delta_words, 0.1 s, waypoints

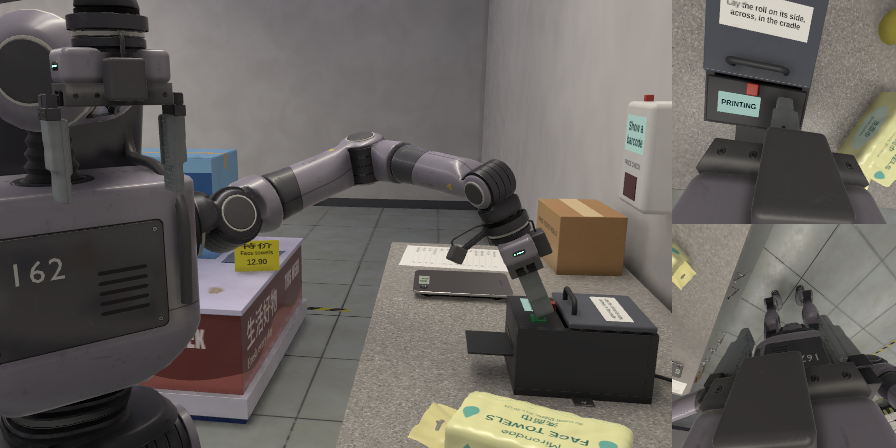R -204 93 587, 0 100 0, -81 0 -59, 94. L 316 337 912, 42 90 -5, -15 1 -99, 0. Camera 1381, 0 22 98, 100 0 0

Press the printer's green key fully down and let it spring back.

R right 1 tipaway 0 L up 6 tipleft 1 open 1
